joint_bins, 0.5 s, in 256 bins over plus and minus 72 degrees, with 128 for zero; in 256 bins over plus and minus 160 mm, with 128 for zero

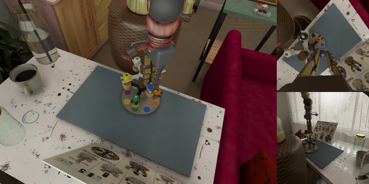R joints -30 0 38 110 0 31 -111, 400 216 205, 0 0 -100, 62 78 1, 24. Torso joints 258. Camera 783 330 680, -55 -23 -80, -45 89 5

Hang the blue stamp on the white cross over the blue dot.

128 128 128 128 128 127 128 37 128
